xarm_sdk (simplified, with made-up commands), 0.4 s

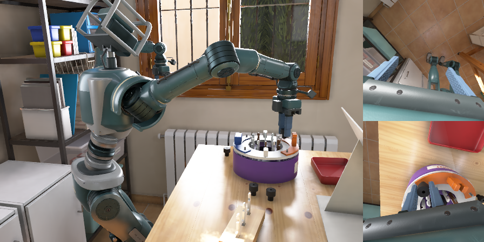R 502 -425 121, -2 -2 -100, -27 -96 3, 25. L 384 325 186, 0 0 -100, 0 -100 0, 110. Base. Camera -310 -1176 465, 46 85 -27, 88 -48 -3
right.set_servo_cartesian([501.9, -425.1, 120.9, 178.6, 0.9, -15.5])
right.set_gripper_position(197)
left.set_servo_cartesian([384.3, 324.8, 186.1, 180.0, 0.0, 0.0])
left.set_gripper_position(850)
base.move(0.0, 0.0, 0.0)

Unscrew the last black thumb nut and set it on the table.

right.set_servo_cartesian([501.8, -425.4, 122.0, 179.7, 1.3, 35.1])
right.set_gripper_position(136)
left.set_servo_cartesian([384.5, 324.5, 186.1, 180.0, 0.0, 0.0])
base.move(-0.1, -0.1, 0.0)
